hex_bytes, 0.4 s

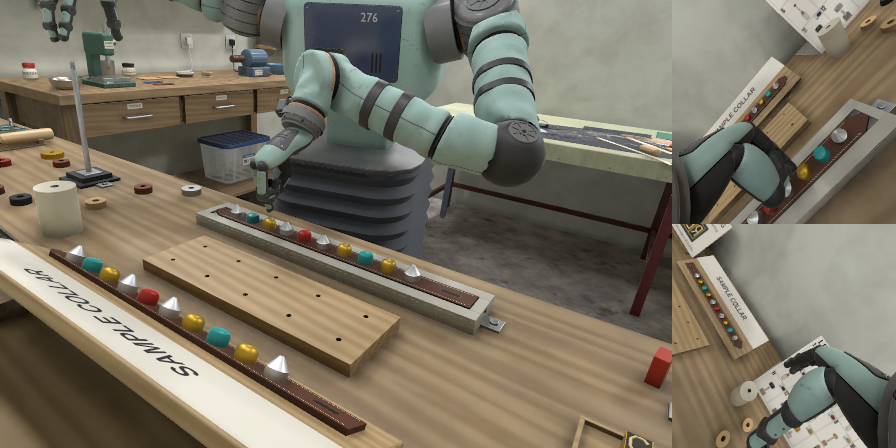R -346 24 702, 0 100 0, -34 0 -94, 81, tips 13 -10 103, 18 89 104, 3 90 105. L -82 242 635, 0 100 0, 57 0 82, 0, tips 18 -37 67, 15 -40 104, 5 -36 63. Camera 299, 2 39 92, 100 -6 0

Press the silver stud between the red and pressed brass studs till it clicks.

8008008008008008000008008008008008008008008008007FF80A809800800800FFF8008008007FF7F180F800800800
